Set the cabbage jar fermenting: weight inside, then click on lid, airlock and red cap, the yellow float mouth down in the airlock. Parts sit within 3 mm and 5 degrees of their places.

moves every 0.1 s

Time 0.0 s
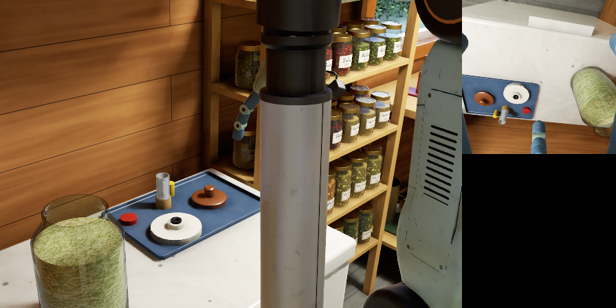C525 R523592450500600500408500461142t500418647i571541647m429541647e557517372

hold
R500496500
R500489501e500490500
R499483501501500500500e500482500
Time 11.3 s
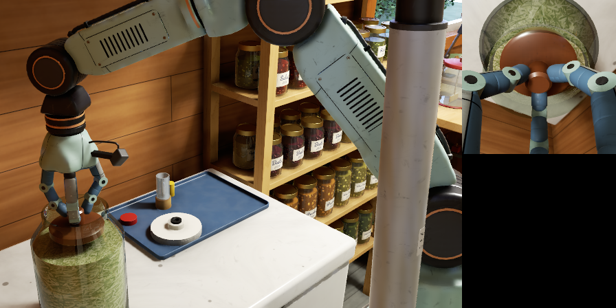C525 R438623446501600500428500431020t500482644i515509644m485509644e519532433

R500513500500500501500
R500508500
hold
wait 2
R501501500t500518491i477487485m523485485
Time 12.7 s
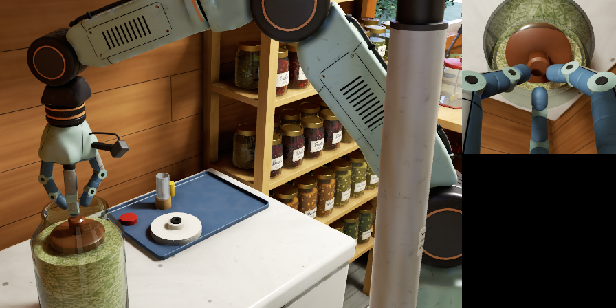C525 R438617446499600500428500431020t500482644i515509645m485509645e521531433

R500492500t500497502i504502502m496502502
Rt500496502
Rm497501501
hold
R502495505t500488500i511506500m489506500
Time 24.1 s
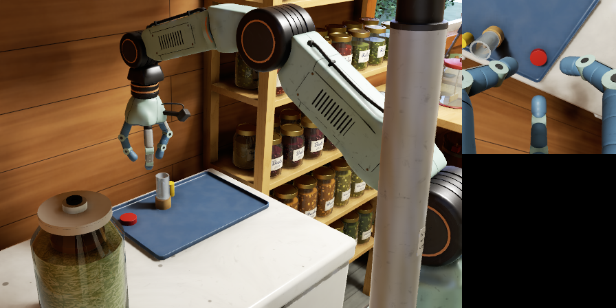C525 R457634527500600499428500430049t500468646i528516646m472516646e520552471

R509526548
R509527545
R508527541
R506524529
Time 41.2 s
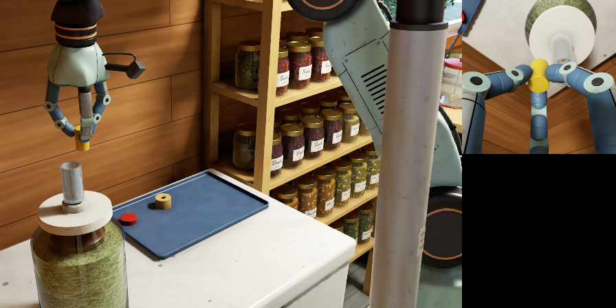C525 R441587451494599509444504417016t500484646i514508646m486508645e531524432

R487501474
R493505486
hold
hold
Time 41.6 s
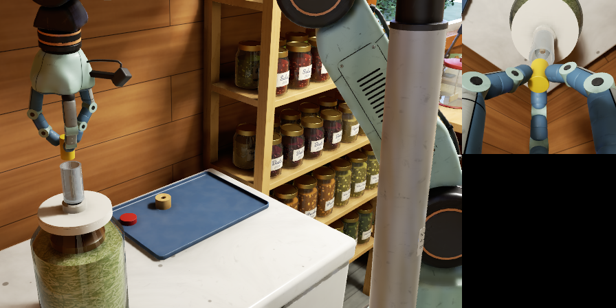C525 R438589446494599508444504417016t500484646i514508646m486508645e527525430

Rt500512494m514493493
hold
R501501499
R502503499
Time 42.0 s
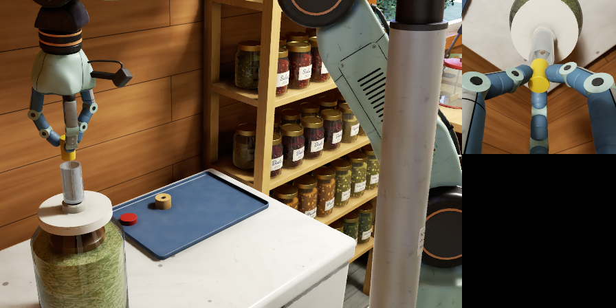C525 R438589446494600508444503417016t500484645i514508646m486508646e528525430

R502505499
R501506499
R500507500
R500507500
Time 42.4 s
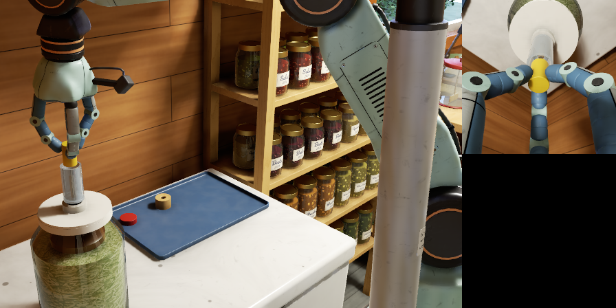C525 R439592445494600508444503417016t500484645i514508646m486508646e528525430

R500508500
R500508500
R500508500
R500507500
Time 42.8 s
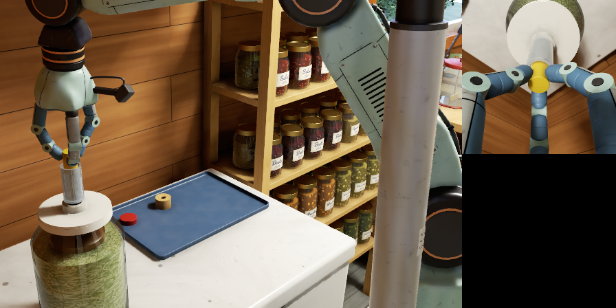C525 R439595445494600508444503417016t500484645i514508646m486508646e528525430

R500505500
R500503500
hold
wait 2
Rt500506497i492495496m507496496
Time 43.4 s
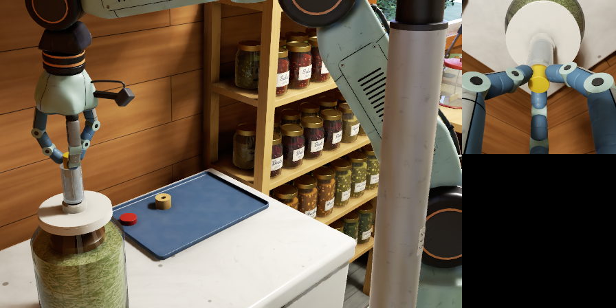C525 R439596445494600508444503417016t500484645i514508646m486508646e528525430

R499499500t500501500i499500500m501500500
Rt500498500i502501500m498501500
Rt500496500i503502500m497502500
Rt500489500i510505500m491505500
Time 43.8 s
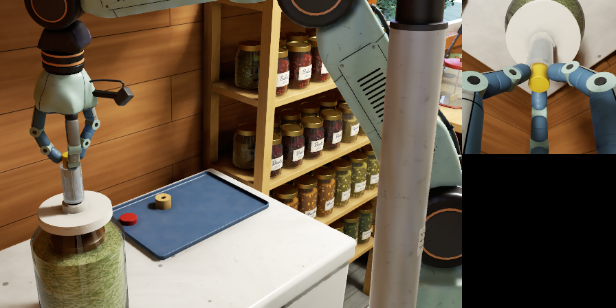C525 R439596445494600508444503417022t500481646i516510646m484510646e528525430

Rt500482500i515508500m485508500
Rt500487501i512507500m488507501
hold
hold
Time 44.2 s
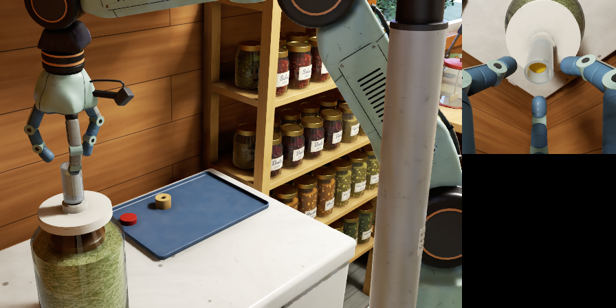C525 R439596445494600508444503417052t500466646i529517646m471517647e528525430

hold
hold
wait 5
R501494503
R503484507
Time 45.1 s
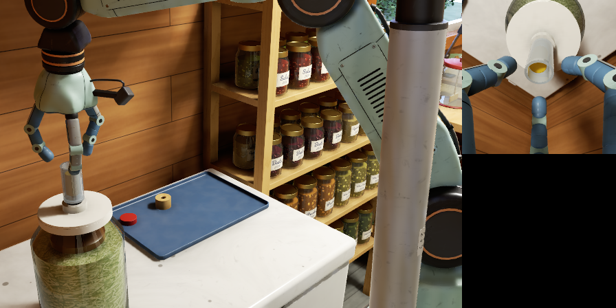C525 R439595446494600508444503417053t500466647i530517646m471517647e528525430

R507483519
R511491536
R511506545
R508521546500501500500
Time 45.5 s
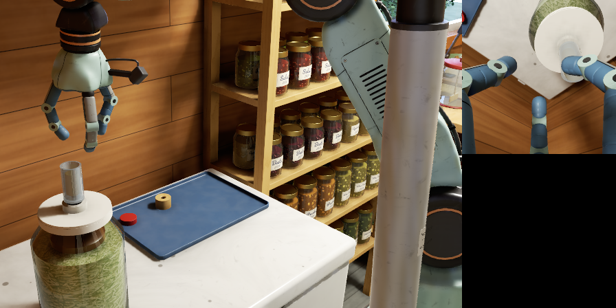C525 R442591456494600508444503417053t500466647i530517646m471517647e531524434

R503531544499502499500
R500535541499503499500
R499536539499503500500
R499538537500503499500
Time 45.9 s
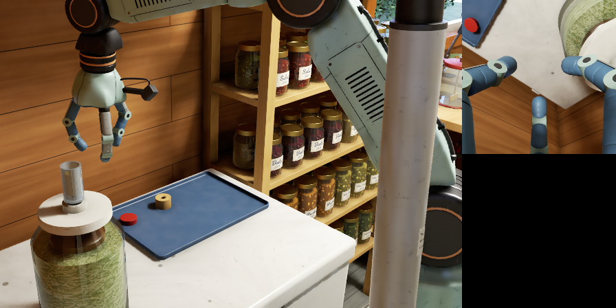C525 R444606477495600506441502419053t500466647i530517646m471517647e527529442

R498539537500503499500
R497539537499504500500
R498539537499504500500
R498539536499503499500
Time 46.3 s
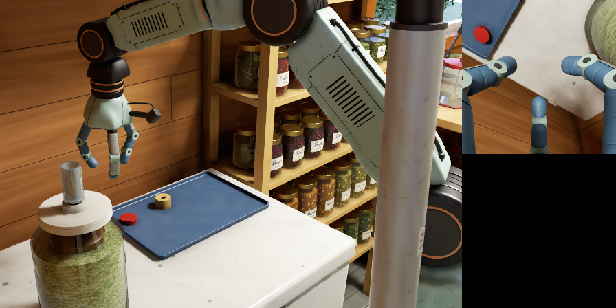C525 R444621491497600504437501422053t500466647i530517646m471517647e520538452

R498540536499503499500
R497539536499503499500
R498539536499503500500
R498539536500504500500
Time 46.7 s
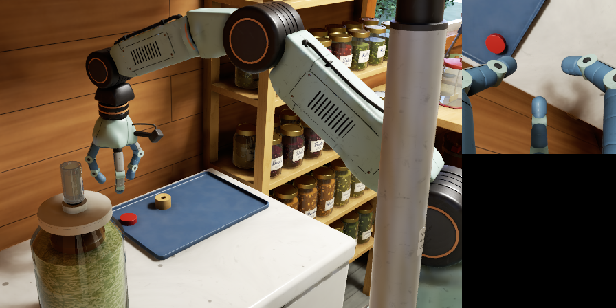C525 R443638507499600502434501425053t500466647i530517646m471517647e514551462

R498539536500504500500
R497540535499503499500
R498540533499503499500
R498540531500503500500
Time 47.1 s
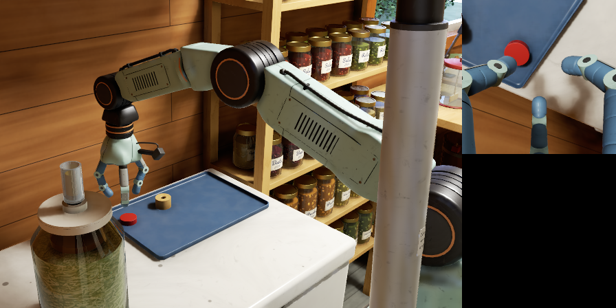C525 R443658524500600500429500429053t500466647i530517646m471517647e509570473

R499535524500502500500
R499526515
R499516507
hold
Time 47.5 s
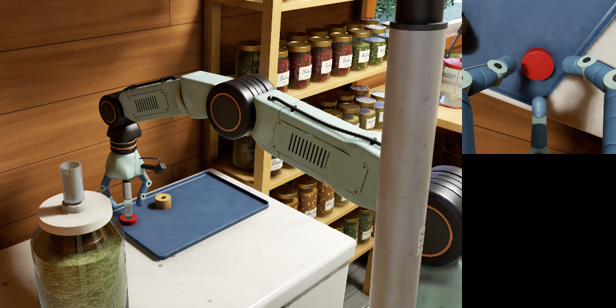C525 R443669531500600500428500430053t500466647i530517646m471517647e507585478

hold
R500500500
hold
R500505500
